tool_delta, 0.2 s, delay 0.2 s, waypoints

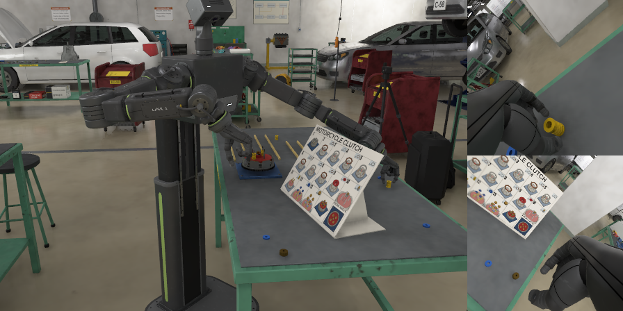R 14 366 1066, 0 100 0, 98 0 18, 15, tips 13 20 104, 13 58 105, 5 36 62, -8 34 55, -18 33 50. L 641 630 1587, 0 100 0, -98 0 -20, 19, tips 12 -17 104, 13 -62 106, 5 -37 62, -8 -34 56, -18 -33 50. Base. Camera 1504, 0 31 95, 100 0 0

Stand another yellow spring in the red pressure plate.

R500500500500500501501t500500500i500500500r500500500l500500500 L500500502500500500491t500495500i500508500m500500500r500500500l500500499 B500500500
